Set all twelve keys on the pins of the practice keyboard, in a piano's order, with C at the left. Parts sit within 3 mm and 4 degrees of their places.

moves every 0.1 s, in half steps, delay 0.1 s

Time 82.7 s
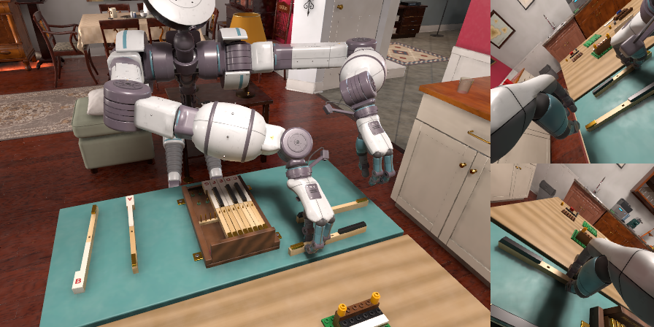C533 R544651399496600491535493407007t521543654i531569655m505572655e424579447 L591628442512599497468507594020t521462653i530421655m506422654e614578579

R480416503497486497500e460448493
R462412503494472495500
R445422506491460489500
R434444506490454488500
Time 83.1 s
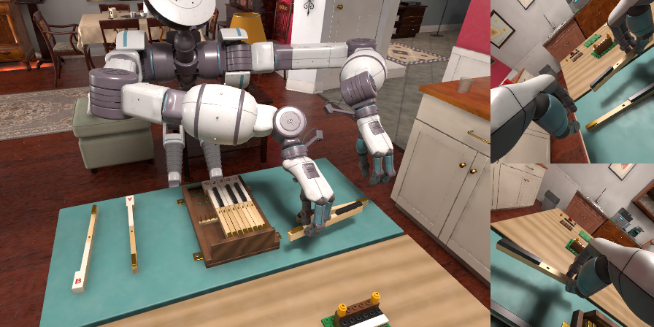C533 R540635399499599488545490411007t521543654i531569655m505572655e414570445 L591628442511599497468507594020t521462653i530421655m506422654e614578579

R432460508487452488500e364496490
R434474509484452491500e371502497
R432482511483450492500e381500504
R431490509484450499500
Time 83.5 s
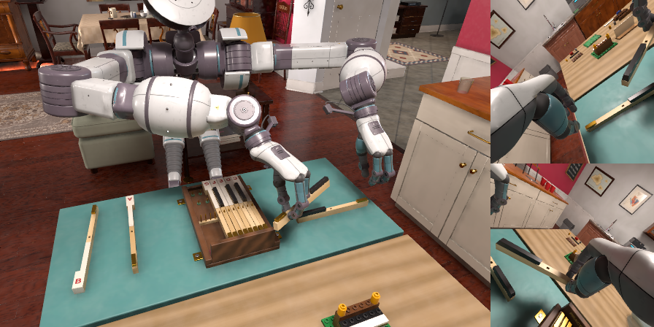C533 R525625401514597478574475437007t521543654i531569655m505572655e381568443 L591628442512599497468507594020t521462653i530421655m506422654e614578579

R429494508486450506500
R432502508493450513500
R435502505498452517500e447454519 Le499500501
R439504503501454517500e461468515
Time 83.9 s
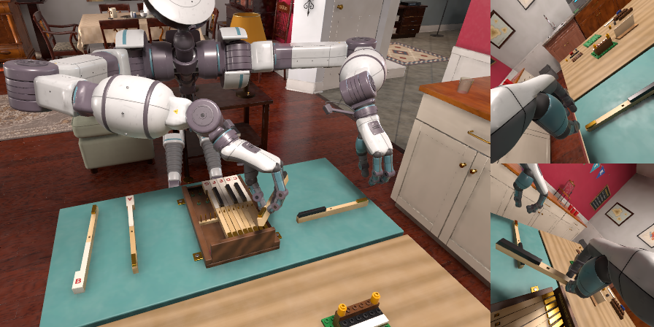C533 R512624403518595475590474466007t521543654i531569655m505572655e367565445 L591628442512599497468507594020t521462653i530421655m506422654e614577579

R442506503505458518500e472504506
R444512505509458520500e476534499
R441514502512454519500
R441522505513454518500
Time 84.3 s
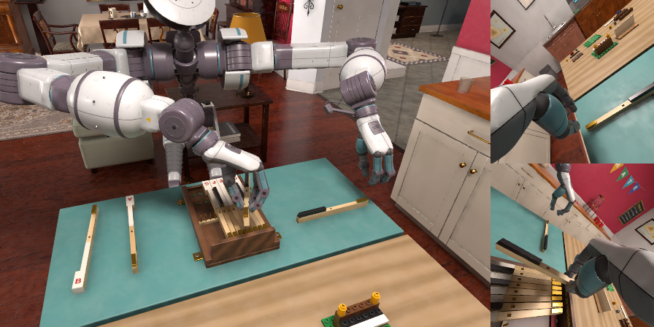C533 R500625404512597480599487496007t521543654i531569655m505572655e360564447 L591628442512599497468507594020t521462653i530421655m506422654e614577579

R446524504513456512500
R456524503510464510500
R468526502507474507500e503524497
R482522502504484504500
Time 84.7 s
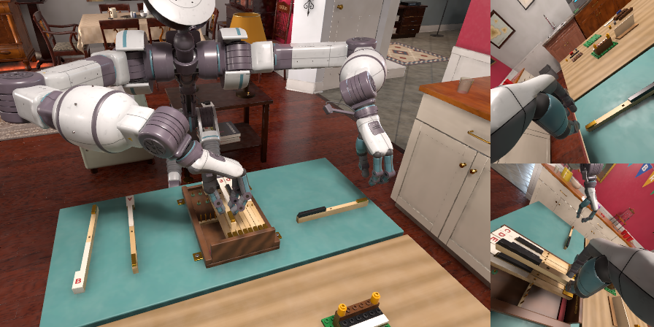C533 R488629406508599490596495526007t521543654i531569655m505572655e358575446 L591628442512599497468507594020t521462653i530421655m506422654e614577579

R492516500
R497510500501498501500
R497508500
hold
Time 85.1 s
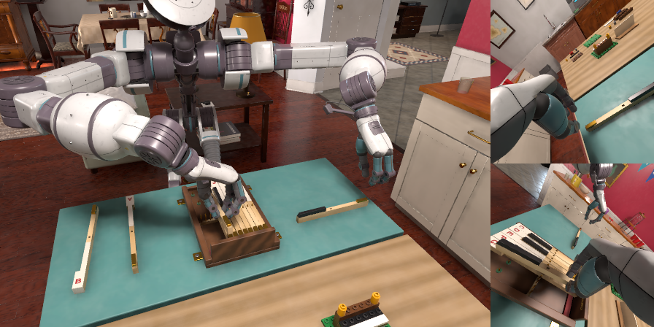C533 R486633406507599493594496533007t521543654i531569655m505572655e358577446 L591628442512599497467507594020t521462653i530421655m506422654e614577579

hold
hold
R503504500496504502500
R503508500490508502500
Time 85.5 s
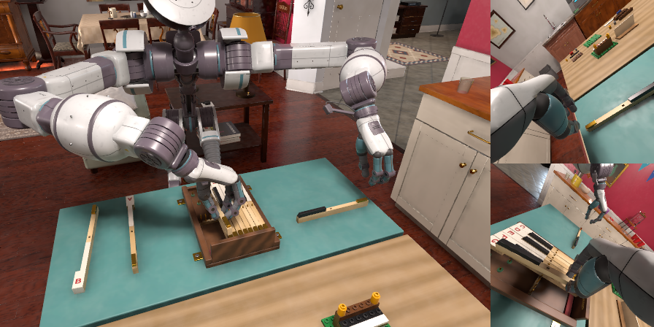C533 R485634406506599492595497532007t521543654i531569655m505572655e358577446 L591628442512599497468507594020t521462653i530421655m506422654e614577579

R501512501490510502500
R500514500492508500500
R500516500
R500518500496500499500
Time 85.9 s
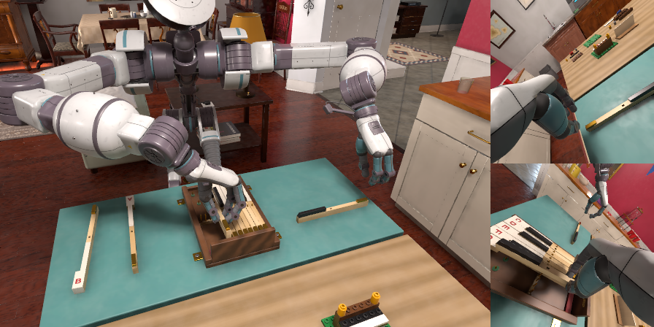C533 R486636406505599486596499527007t521543654i531569655m505572655e356576447 L591628442512599497468507594020t521462653i530421655m506422654e614577579

R499520501496500499500
R499518501496500499500
R499516501496502499500e493502502
R499516501494502497500e493500502
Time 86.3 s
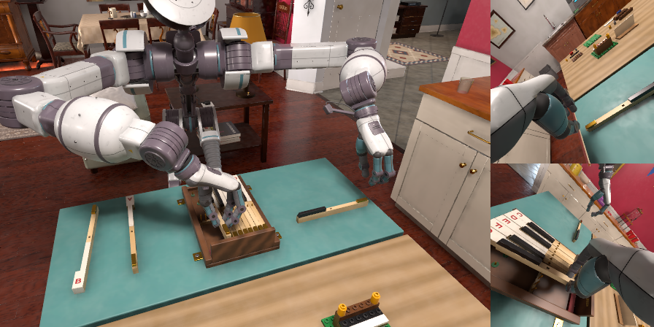C533 R486640406506598483596499527007t521543654i531569655m505572655e355577447 L591628442512599497468507594020t521462653i530421655m506422654e614577579

R499512501e492498503
R499506501
R500504500
hold
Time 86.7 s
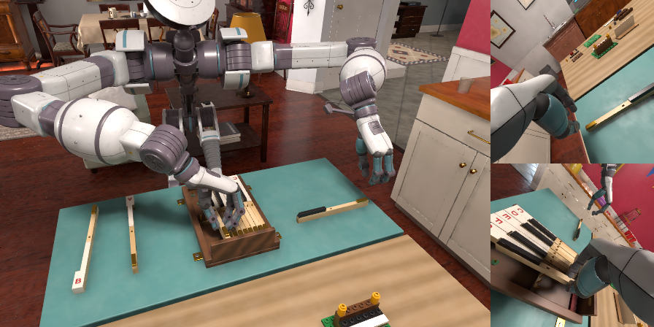C533 R485642406507598481596499526007t521543654i531569655m505572655e354577447 L591628442512599497468507594020t521462653i530421655m506422654e614577579

hold
hold
Rt499504499i499489496m501500500 L484508496496500499500
Rt499501500i500496499m501500500 L470520491493500499500
